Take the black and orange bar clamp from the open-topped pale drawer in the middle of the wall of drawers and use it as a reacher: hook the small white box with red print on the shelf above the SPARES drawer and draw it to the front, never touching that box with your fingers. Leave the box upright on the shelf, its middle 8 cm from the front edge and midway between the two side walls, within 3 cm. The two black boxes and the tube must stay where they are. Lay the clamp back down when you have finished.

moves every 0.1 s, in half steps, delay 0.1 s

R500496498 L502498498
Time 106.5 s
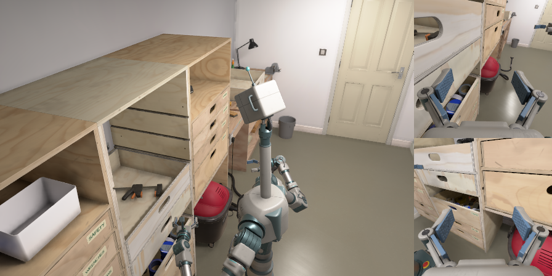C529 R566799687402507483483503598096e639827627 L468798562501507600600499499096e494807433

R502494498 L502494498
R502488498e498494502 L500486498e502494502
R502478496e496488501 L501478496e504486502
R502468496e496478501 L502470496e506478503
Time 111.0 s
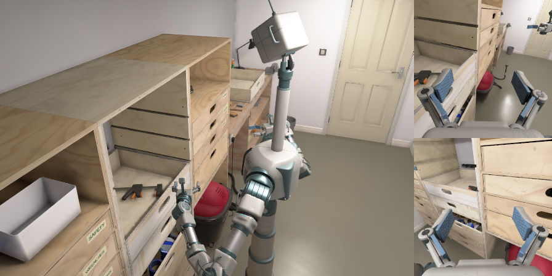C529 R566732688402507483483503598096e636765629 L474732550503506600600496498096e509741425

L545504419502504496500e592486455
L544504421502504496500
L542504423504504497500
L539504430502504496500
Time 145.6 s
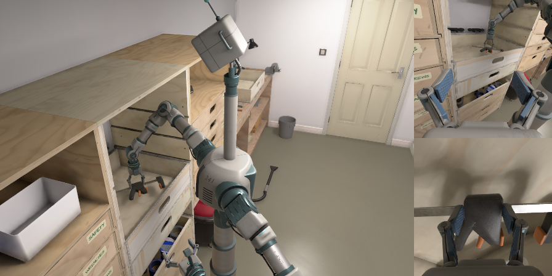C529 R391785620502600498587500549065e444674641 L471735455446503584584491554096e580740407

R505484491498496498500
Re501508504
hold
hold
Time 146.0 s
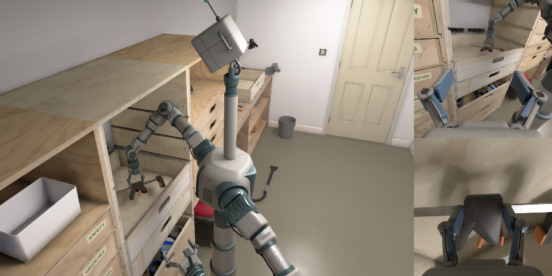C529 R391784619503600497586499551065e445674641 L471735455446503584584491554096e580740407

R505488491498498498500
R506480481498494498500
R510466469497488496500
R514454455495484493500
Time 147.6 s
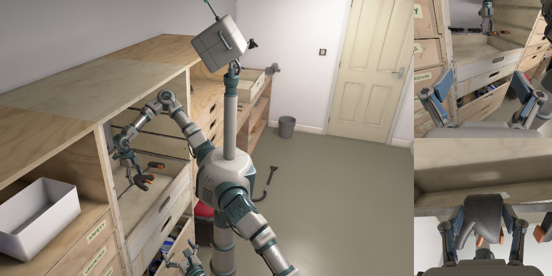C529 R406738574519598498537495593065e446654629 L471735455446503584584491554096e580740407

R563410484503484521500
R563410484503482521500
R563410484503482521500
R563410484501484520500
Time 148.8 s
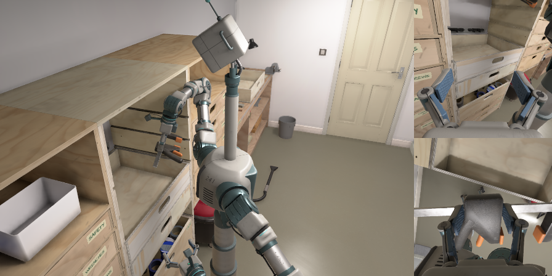C529 R447682563466594497500503600065e492641639 L471735455446503584584491554096e580740407

R525456493497492510500
R515472496
R506484499500498502500
hold
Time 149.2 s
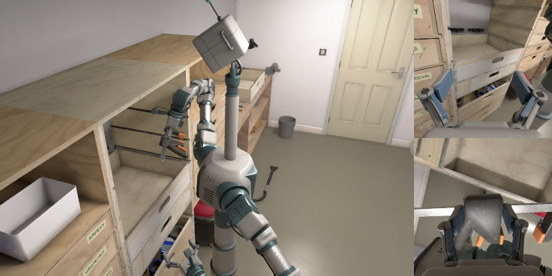C529 R450676562462592494496504600065e495641639 L471735455446503584584491554096e580740407

hold
hold
hold
hold
R503496504
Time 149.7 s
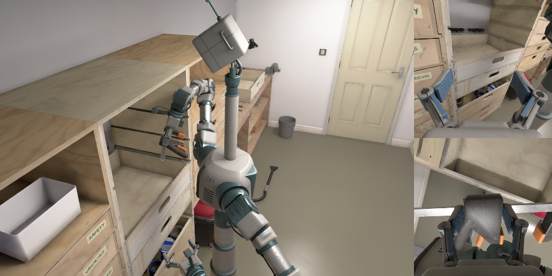C529 R450676562462592494495504600065e495641639 L471735455446503584584491554096e580740407

hold
hold
R502494502
hold
hold
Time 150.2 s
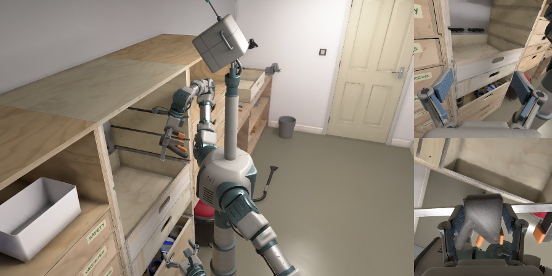C529 R450676562462592494495504600065e495641640 L471735455446503584584491554096e580740407

B498497497
B493489487
B486478474
R506496519500500500500 B479467461
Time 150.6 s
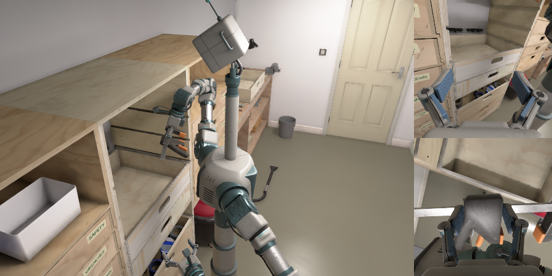C529 R452676565462592496498504600065e498641642 L470735457448502585585491552096e579740408

B473458450
B469451443
B466449439
B466450439
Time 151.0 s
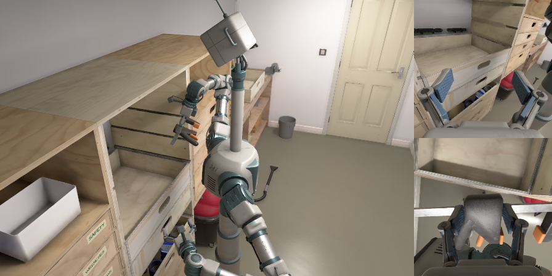C529 R466677599461592501513504599065e520644666 L467735490462503593592491538096e566740420

B468454442
B472460449
B477468458
B484477470
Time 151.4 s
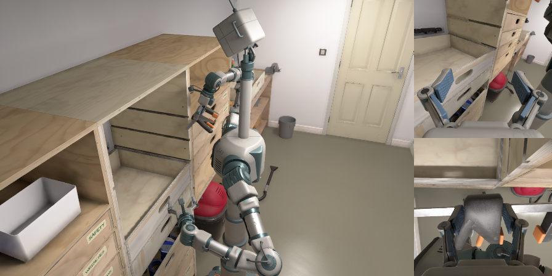C529 R487677634462592507530505595065e552641685 L469734525478504598597492522096e556740438

B491487484
B498493493
B503488492
B507475483
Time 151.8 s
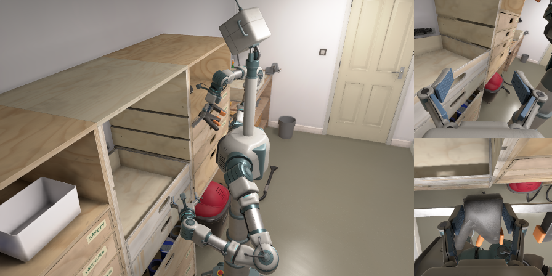C529 R494676638462592510535504594065e564639689 L471735531483503598598492518096e554741444

B509461474
B511451466
B512443460
B512438457
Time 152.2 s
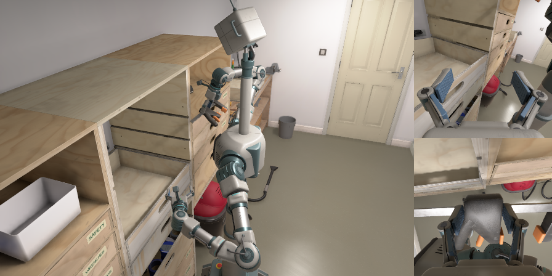C529 R495676655464592514543503590065e571643705 L464735551491502600599491509096e540740457

B512438456
B512442457
B511448460
B510456465
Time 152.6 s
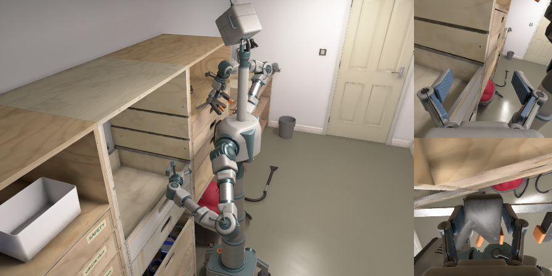C529 R507677699466592517555505583065e589642732 L460734600506504600599492494096e519740493

B508465472
B505475481
B502487490
hold
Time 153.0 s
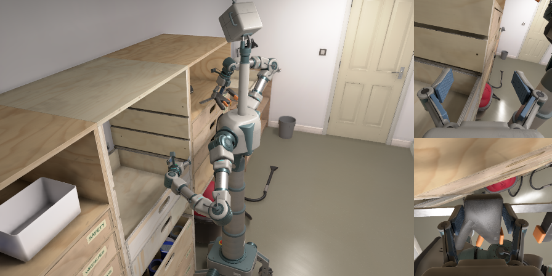C529 R512677711467592520560504580065e595639737 L459735615512503599599491488096e513741507

hold
hold
hold
hold
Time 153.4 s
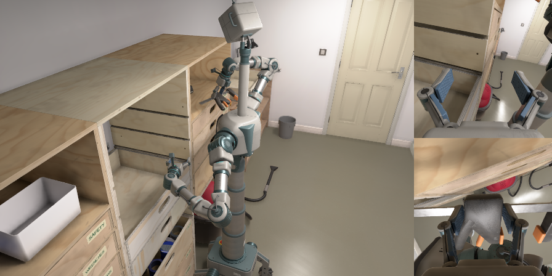C529 R511676707467592521560504580065e595639737 L458735611512502599599491488096e513741506

hold
hold
hold
hold
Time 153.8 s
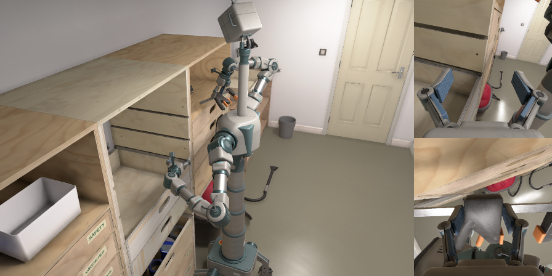C529 R512676709467592520560504580065e596641740 L459735613512503599599491488096e512740506

R502494500 B500500500
R498492504502498502500
R492490515501498504500
R486488534503496508500
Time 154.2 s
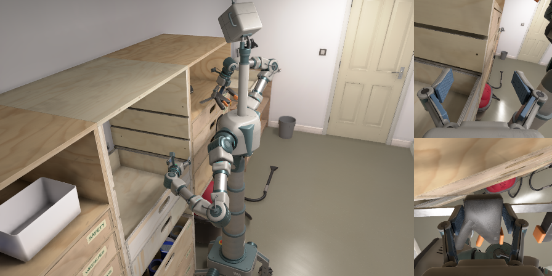C529 R511676710465592521560505580065e596642740 L459735613512503599599491488096e512740507

R477486554506492513500
R469482573508488517500
R463480586507488521500
R458478593507488523500
